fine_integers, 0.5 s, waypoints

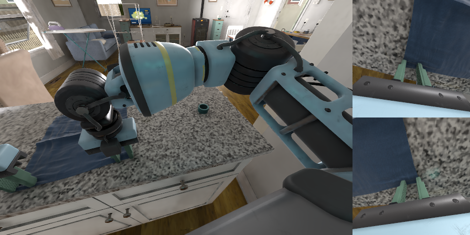R 426 63 933, 0 1 -100, 0 -100 -1, 26. L 427 304 933, 1 0 -100, 0 -100 0, 27. Camera 212 -27 1252, 69 -23 -69, -32 -95 0
42556,6265,93328,-31308,35,-76,2625,42664,30372,93322,31387,-10,121,2677

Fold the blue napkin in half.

43392,6195,96882,-31348,7,-51,2660,43486,30528,96803,31414,-8,94,2699
